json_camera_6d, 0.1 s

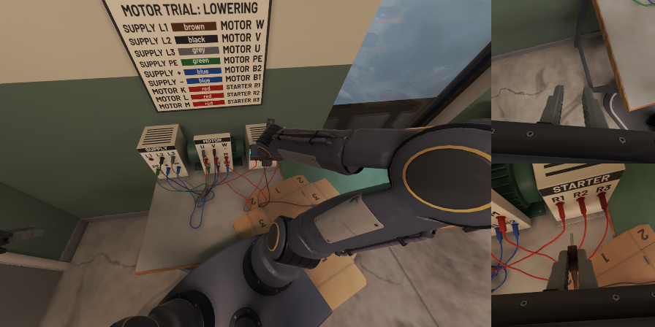R 72 -20 651, 0 18 98, 100 1 -1, 11. L -616 197 474, 10 19 98, 98 16 -13, 24. Base. Head -31 52. Camera 749, 0 -62 -78
{"right": {"position": [0.072, -0.020, 0.651], "rotation": [0.007, -0.984, 0.177, 1.000, 0.006, -0.006], "gripper": 0.011}, "left": {"position": [-0.616, 0.197, 0.474], "rotation": [0.185, -0.968, 0.168, 0.978, 0.164, -0.131], "gripper": 0.024}, "base": [0.000, 0.000, 0.000], "head": [-0.550, 0.899]}

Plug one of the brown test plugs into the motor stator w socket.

{"right": {"position": [0.016, -0.019, 0.658], "rotation": [-0.055, -0.983, 0.177, 0.998, -0.049, 0.037], "gripper": 0.000}, "left": {"position": [-0.616, 0.197, 0.474], "rotation": [0.185, -0.968, 0.169, 0.978, 0.164, -0.131], "gripper": 0.024}, "base": [0.000, 0.000, 0.000], "head": [-0.549, 0.899]}
